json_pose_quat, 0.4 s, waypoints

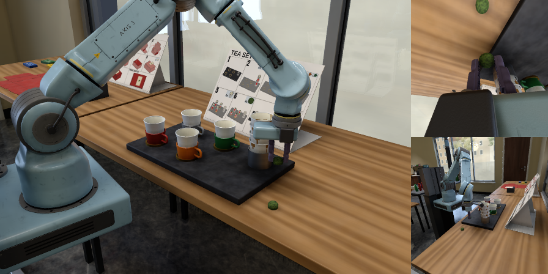R 550 -223 89, 0 0 -100, -70 72 0, 24. Base. Camera -80 -750 505, 54 74 -41, 80 -59 -1
{"arm": {"position": [0.550, -0.223, 0.089], "rotation": [0.002, -0.377, 0.926, 0.000], "gripper": 0.024}, "base": [0.000, 0.000, 0.000]}

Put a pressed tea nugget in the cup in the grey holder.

{"arm": {"position": [0.511, -0.077, 0.151], "rotation": [0.000, -0.378, 0.926, 0.000], "gripper": 0.019}}
